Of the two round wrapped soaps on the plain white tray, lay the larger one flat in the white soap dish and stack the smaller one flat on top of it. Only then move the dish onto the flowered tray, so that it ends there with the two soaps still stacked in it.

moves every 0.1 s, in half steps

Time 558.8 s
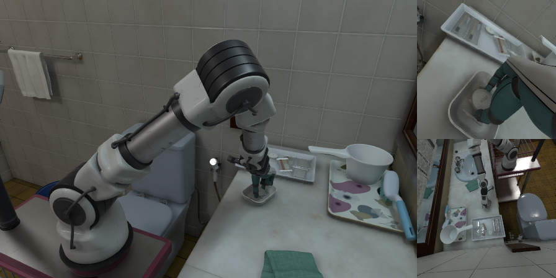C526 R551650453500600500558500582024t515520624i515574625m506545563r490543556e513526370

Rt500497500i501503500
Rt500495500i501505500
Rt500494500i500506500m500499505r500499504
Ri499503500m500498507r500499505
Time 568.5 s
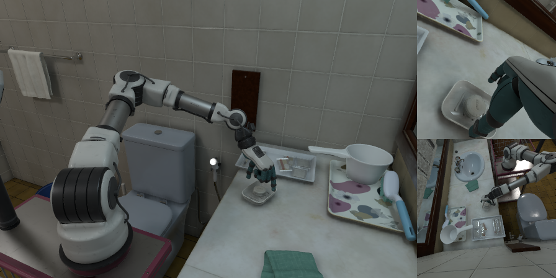C526 R551640453500600500571500430066t515492624i515602625m506544574r490540566e437564482

Ri500504499e500504502
hold
Rt500499500
hold
Ri501500500m500500504r500499501
Ri503500500m499503521r500498514
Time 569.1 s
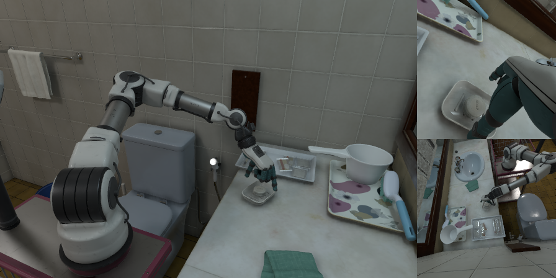C526 R551639453500600499571500430072t515488623i516606624m506544575r490540566e437564482

Ri504500500m498525542r498512541
Ri504502500m498548543r497544552
Rm499556526r497561538
Rm500532508r500547513
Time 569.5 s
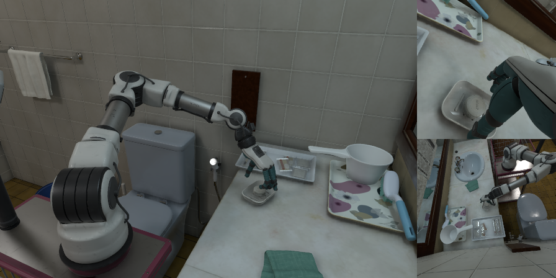C526 R551639453500600499571500430094t515488623i520605624m504589625r487580623e437564482

Rm500518500r501526499
Rr500512498
hold
Rm500501500
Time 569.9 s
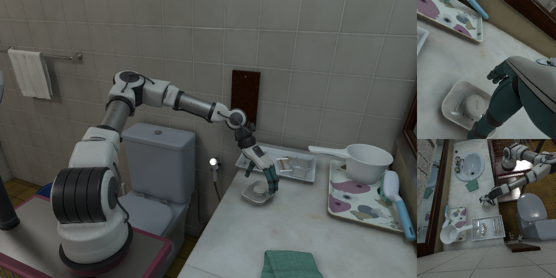C526 R551639453500600499571500430096t515488623i521606624m504606625r487607622e437564482

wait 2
R500512498500498500500
R500526498500496500500
R501536496
R500540498
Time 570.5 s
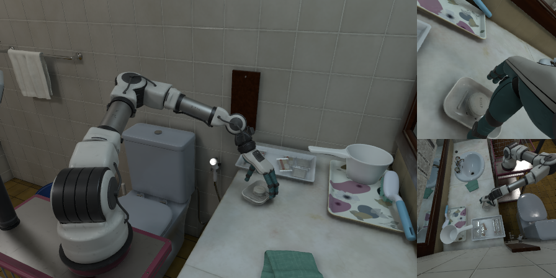C526 R551645453500600499572500431096t515488623i521606624m504606625r487607622e438566482

R500532498
R498520498
R496508499
hold
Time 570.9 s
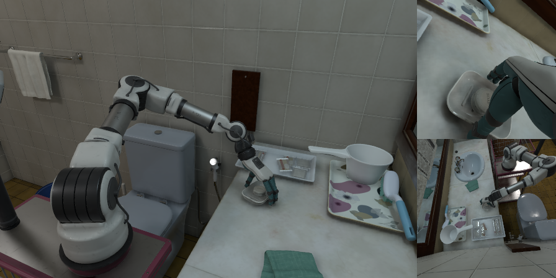C526 R551651453500600499572500431096t515488623i521606624m504606625r487607622e439569483

R498496500
Rt500511502i500492502m500494500r500494500
Rt500517501i500484501m500488500r500488500
Rt500510502m500488500
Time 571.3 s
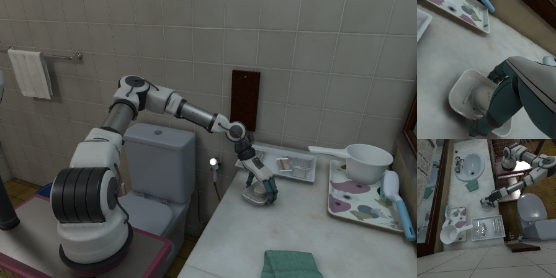C526 R551651453500600499572500431088t515496624i521598626m504600625r487600622e439569483

Rt500498500i500503500m500488500r500490499
Rt500508501i500497501m500499500
Rt500523501i500489501m501500500r500499500
Rt500536500i500482501m500497500r501497500
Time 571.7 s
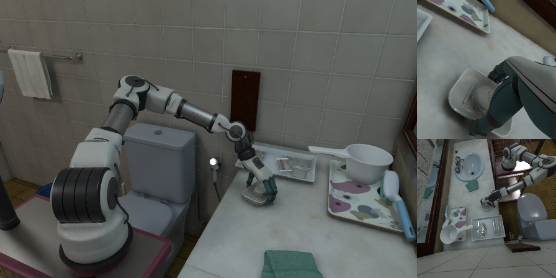C526 R551651453500600499572500431082t516498624i521596625m504595625r487595621e439568483

Rt500536499i500481501m500493500r501495501
R498492500t501534498m500492500
R498478500e494496499
R502460498m500492500e494486497
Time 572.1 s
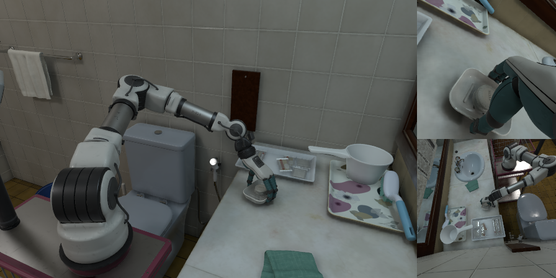C526 R551648453500600499572500431081t516500624i521596625m504594625r488595622e439568483

R519442497500496500500e510474492
R540436495500494500500e530470489
R566456491500492500500e559478488
R589480489502488500500e584490486
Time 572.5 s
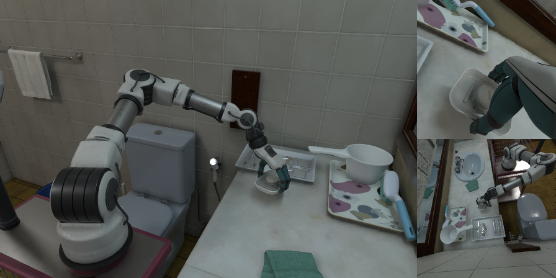C526 R563638452500600499576500435081t516500624i521596625m504594625r488595622e446562481

R600492487502486500500e595498482
R599494489500488498500e593500478
R599496489500488498500e594504474
R597494489500488498500
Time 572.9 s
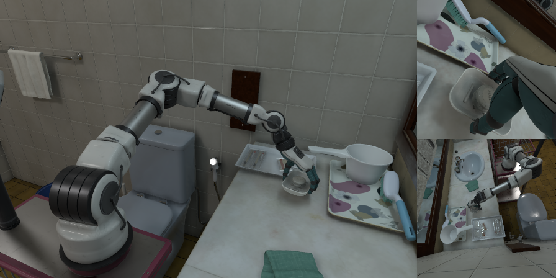C526 R583638450499600499581500442081t516500624i521596625m504594625r488595622e467563476

R599496489500488498500
R601496489502486498500
R599496491502486498500
R599494489500488498500e589526455
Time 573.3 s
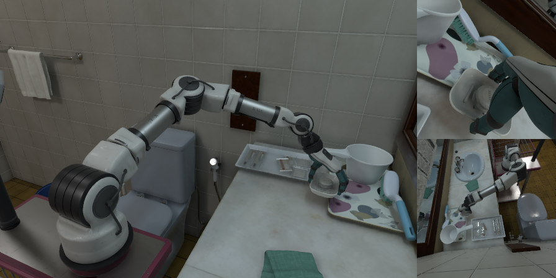C526 R608638447500600499587500451081t516500624i521596625m504594625r488595622e487565467

R599496489500488498500e590534449
R597496491502486498500e587534442
R591498490502488498500
R577504491500490498500
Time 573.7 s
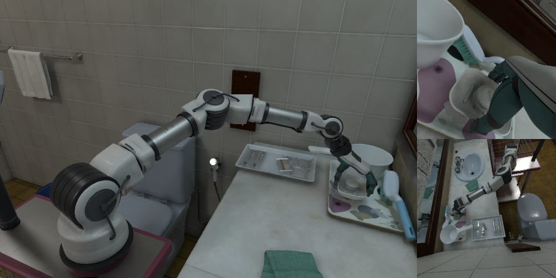C526 R629639445500600499591500459081t516500624i521596625m504594625r488595622e506572455

R552512495
R529516497
R510510500
R500500500502500500500
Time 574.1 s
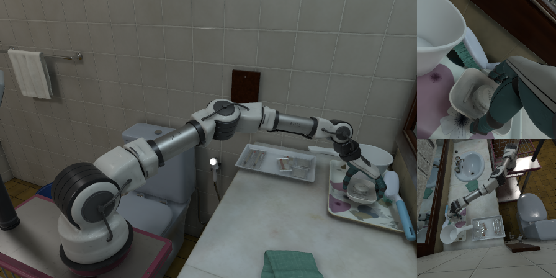C526 R636642444500600499592500461081t516500624i521596625m504594625r488595622e513578448

R496496501
Rt500532499i499480501
hold
R498494500
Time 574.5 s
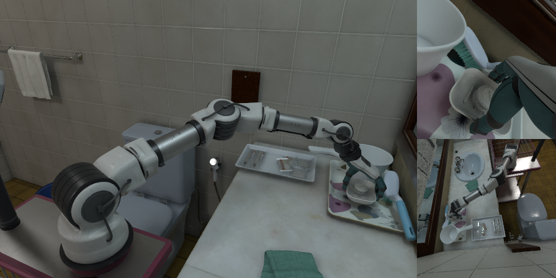C526 R635642445500600500592500461081t516499624i521596625m504594625r488595622e514578448

R498500500
R496512497
R496520499
R496522499
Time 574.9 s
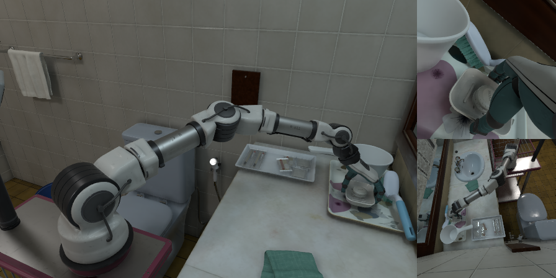C526 R635645445500600500592500461081t516499624i521595625m504594625r488595622e514579448

R498520500
R498514500
R496508499t500517501i500490501m500496500r500497500
Rt500500501i500500501m500499500r500500501
